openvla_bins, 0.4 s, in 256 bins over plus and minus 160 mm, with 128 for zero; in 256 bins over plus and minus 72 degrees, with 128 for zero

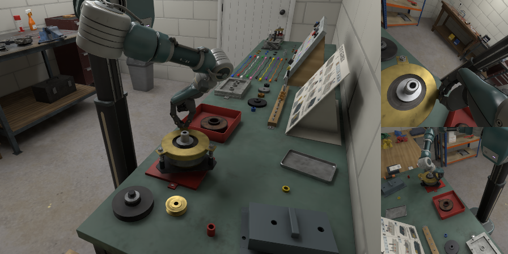R -23 -13 838, 2 86 51, -96 -12 25, 6, tips 15 36 124, 23 58 125, 6 56 125, -10 40 60, -21 40 54. Base. Camera 534, -2 -86 -51

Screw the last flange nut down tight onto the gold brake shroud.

127 128 128 130 206 174 0 128 128 128 128 128 128 128 128 128 128 129 127 128 129 126 128 128 128
